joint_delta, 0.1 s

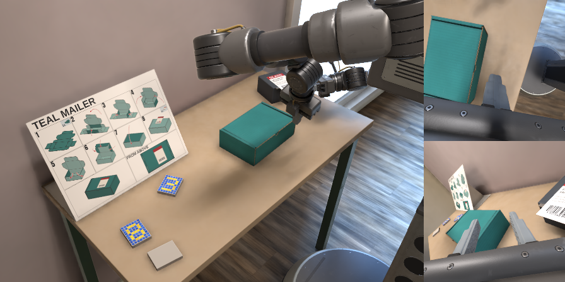R joints 25 45 -93 93 39 7 65, 465 -171 128, 72 67 -16, 61 -73 -33, 54. L joints 69 18 -108 124 -60 -43 91, 342 44 164, 16 -32 -93, -98 4 -18, 0. Torso joints 924. Camera -104 973 875, 51 -60 -62, -76 -65 0

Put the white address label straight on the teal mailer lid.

R461505549495498491712500 L500500500499500500499500
